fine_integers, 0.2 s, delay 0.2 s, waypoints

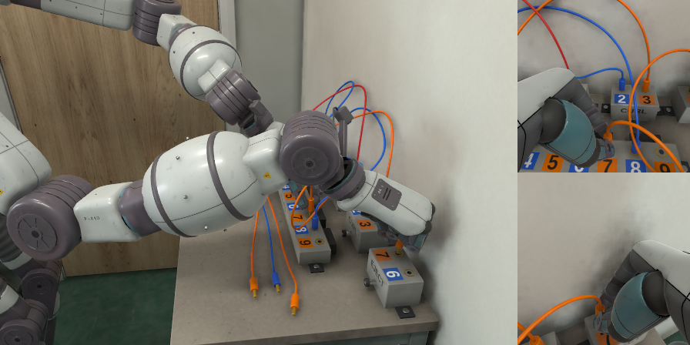R 869 -489 931, 32 35 -88, 70 -71 -3, 0, tips 21 44 153, 25 71 156, 8 56 79. L 770 -303 911, 7 -46 -89, -96 -26 5, 0, tips 20 -44 154, 24 -71 156, 9 -56 78. Camera 537 -1015 1372, 16 87 -47, 98 -19 -2
86938,-48926,93081,-26506,-10814,-6452,0,2061,4377,15334,2479,7136,15578,839,5609,7879,76963,-30312,91127,22121,-16649,4885,0,2006,-4357,15429,2439,-7096,15642,898,-5582,7815

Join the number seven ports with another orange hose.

86941,-48927,92081,-26495,-10808,-6478,0,2223,5272,15096,2603,6175,15295,837,5612,7871,76965,-30312,90127,22127,-16621,4784,3,2180,-5539,15095,2606,-5960,15313,895,-5584,7805
